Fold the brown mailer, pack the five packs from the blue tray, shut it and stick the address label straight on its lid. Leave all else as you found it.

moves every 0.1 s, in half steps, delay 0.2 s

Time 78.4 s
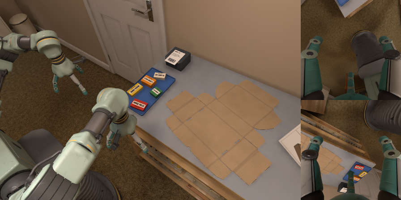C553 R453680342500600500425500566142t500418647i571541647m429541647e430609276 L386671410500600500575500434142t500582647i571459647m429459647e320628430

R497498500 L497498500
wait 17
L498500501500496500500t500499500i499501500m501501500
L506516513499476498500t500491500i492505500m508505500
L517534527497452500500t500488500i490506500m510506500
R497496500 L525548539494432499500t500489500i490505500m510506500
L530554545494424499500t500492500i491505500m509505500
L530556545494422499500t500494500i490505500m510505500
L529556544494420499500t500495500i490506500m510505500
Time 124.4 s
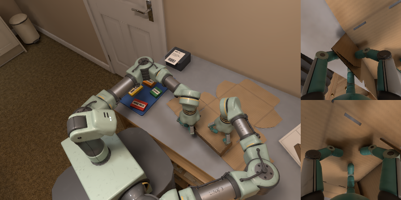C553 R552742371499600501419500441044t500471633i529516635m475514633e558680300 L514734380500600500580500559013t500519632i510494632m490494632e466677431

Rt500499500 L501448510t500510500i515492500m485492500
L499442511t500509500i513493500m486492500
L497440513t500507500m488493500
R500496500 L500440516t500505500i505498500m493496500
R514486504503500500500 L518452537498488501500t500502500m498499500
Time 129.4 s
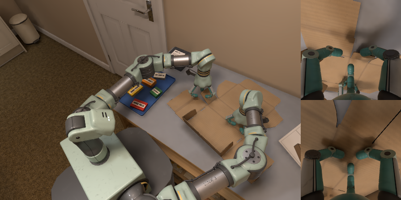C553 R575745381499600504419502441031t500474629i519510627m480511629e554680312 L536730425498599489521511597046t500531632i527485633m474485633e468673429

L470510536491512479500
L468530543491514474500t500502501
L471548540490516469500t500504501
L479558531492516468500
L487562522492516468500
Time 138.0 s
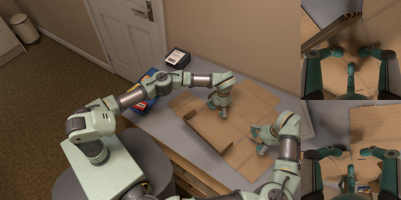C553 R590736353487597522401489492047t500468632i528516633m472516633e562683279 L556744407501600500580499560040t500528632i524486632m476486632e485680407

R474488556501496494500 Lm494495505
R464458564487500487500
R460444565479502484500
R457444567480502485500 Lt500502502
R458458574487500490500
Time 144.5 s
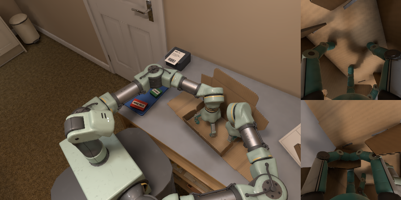C553 R566736365515598511407511534000t500491631i505500632m490505633e561681289 L538740384499600499580501560089t500553647i546474647m455474647e477679418

R500556500 L498508501m496501501
R500566500m519491486 L498476501
R500568500 L498446501
R499562498 L499420498t500499500i500499500
R496548495 L496430498i501500499m502499499
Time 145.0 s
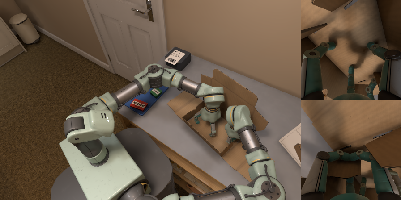C553 R566742366514598511407510534001t500492631i505501631m488503632e560685289 L538738384498600500580502560090t500554647i544474648m452475648e478677418

L496458498m503498499
Li501500499
hold
hold
hold
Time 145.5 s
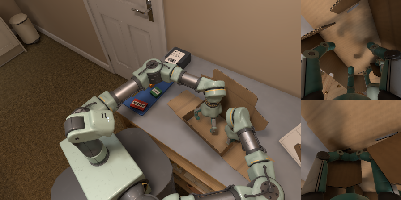C553 R566744366515598511407510534001t500491631i505501631m488503632e560687289 L537729384498600500580501560089t500553647i545474647m455474647e478671418

hold
hold
L500500503
L501502504
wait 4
R496532495 L502458499498494501500t500492500i493504500m507504500
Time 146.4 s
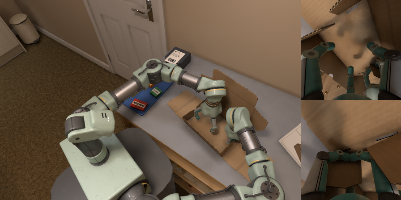C553 R566744366515598511407510534001t500491630i505501631m488503632e560686289 L538729384498600500580501560089t500553647i545474647m455474647e478671418

R496528495497498500500 L498422504497488503500t500489497i489506496m510506496
R496526495499498493500 L481408527494484502500t500489495i489506494m510506494
R496526495500500484500 L456428557494484502500t500489491i489506489m510506489
R496526495501500479500 L435456585494482502500t500489489i490506489m510506489e431484570
R496528495502500477500 L424480600494482502500t500490495i497502499m504502499e420502579
R496528495502498483500 L421492605493482504500i493504498m508505498e415510579
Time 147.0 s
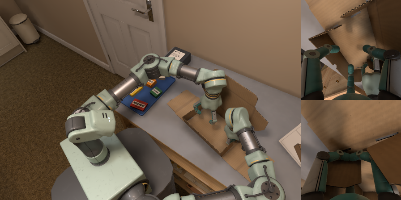C553 R566743366520597512407515535001t500491631i504500631m488503632e560686289 L533716391497600497574504567054t500536638i529483636m470482637e472663424

R497528497 L422498607493482504500t500502501i498501498m502501498e411510574
L424506605494482505500t500503498i499501496m501501496e412510566
L424516605494482505500t500500495i501500497m499500497e408516561
L427530603494482505500t500497496e414524553
L430542600494482502500m500500499
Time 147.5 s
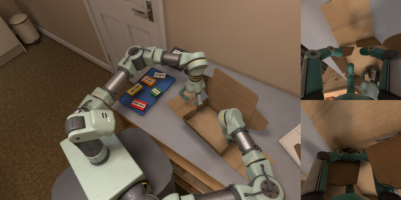C553 R566743366526596512408521534001t500491631i504500631m488502632e560686289 L518715410496600492565508575046t500533636i526485633m474485634e453665439

L436560595494482502500
L442574587495482504500
L452594571495482504500
L462600555495484504500
L477578532497488503500
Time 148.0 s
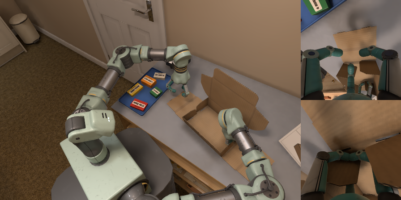C553 R566743366526596512408521534001t500491631i504500631m488502632e560686289 L505726430495599487555513582044t500530632i526485633m474485633e437673447

hold
L498514504
hold
L500500500500500500500
hold
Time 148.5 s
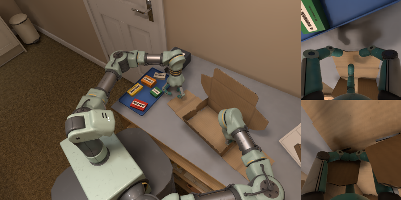C553 R566743366526596512408521534001t500491631i504500631m488502632e560686289 L501738436495599485550516585044t500530632i526485633m474485633e434679449

L502504499
L500514497
R499530496503498495500 L502526496
R499530496504498492500 L502532496
R499530496503498487500 L503528495
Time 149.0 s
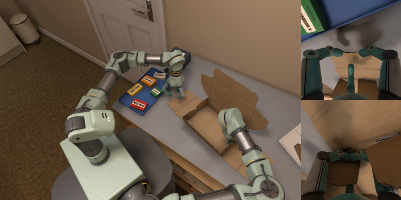C553 R566743366526596512408521534001t500491631i504500631m488502632e560686289 L501740435495599485550516585044t500530632i526485633m474485633e434680449

R499530496504500486500 L508518491
R499530496504500486500 L510506487
L512504483
L510498484501500494500
R500532497502498496500 L507488486503502482500
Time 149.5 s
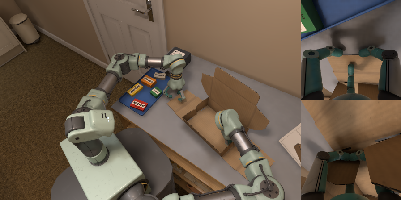C553 R566743366532594513410526535001t500491631i504500631m488501633e560685289 L502743434495599485549515586044t500529632i526485633m474485633e435682448

L505480488506504469500t500501502
L505476488508504462500
L505476488511504460500
L505480488511504460500t500498499
L505484488512506459500t500497499
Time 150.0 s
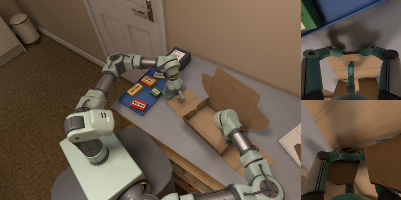C553 R566743366533594513410527535001t500491631i504500631m488501633e560685289 L502740433516598491551500586046t500533634i526485633m474485633e426685451

L507486489514506460500
L507490489512498467500t500497499
L508492488508484478500t500497500
L510496487502470490500t500497500
L511498485500462497500t500497500
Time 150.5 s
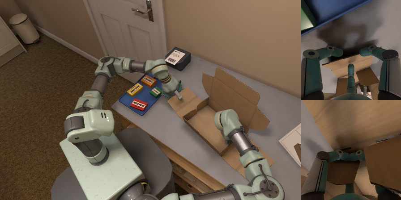C553 R566743366533594513410527535001t500491631i504500631m488501633e560685289 L503738433537593499547482586045t500531633i526485633m474485633e415689452

L513498487500458500500t500496499
L514498488500456500500
L512498490500464500500
L508500491500476500500t500499500i499500500m501500500
Lt500498499i494501498m504502498
